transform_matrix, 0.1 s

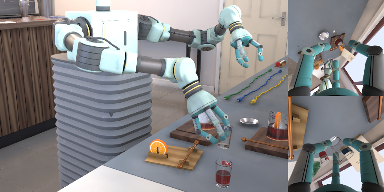R 708 -158 840, 62 3 -78, 75 28 60, 37, tips 0 -21 147, 26 14 147, -26 14 147. L 562 326 989, 58 -27 -77, 68 68 27, 60, tips 0 44 146, 21 -12 147, -38 -23 147. Base. Camera 1202 -1075 1249, -63 73 -27, 75 66 0
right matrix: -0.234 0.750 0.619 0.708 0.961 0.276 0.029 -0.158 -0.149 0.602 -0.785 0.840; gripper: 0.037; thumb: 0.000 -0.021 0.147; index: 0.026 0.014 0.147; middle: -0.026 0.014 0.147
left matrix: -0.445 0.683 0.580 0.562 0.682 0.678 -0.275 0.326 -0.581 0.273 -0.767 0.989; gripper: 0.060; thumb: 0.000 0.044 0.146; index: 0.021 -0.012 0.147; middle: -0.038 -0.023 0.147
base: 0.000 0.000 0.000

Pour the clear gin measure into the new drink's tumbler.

right matrix: -0.050 0.777 0.627 0.754 0.999 0.052 0.015 -0.201 -0.021 0.627 -0.778 0.812; gripper: 0.022; index: 0.015 0.012 0.144; middle: -0.015 0.012 0.144
left matrix: -0.444 0.683 0.580 0.562 0.682 0.678 -0.275 0.326 -0.581 0.274 -0.767 0.989; thumb: 0.000 0.045 0.146; index: 0.022 -0.012 0.147
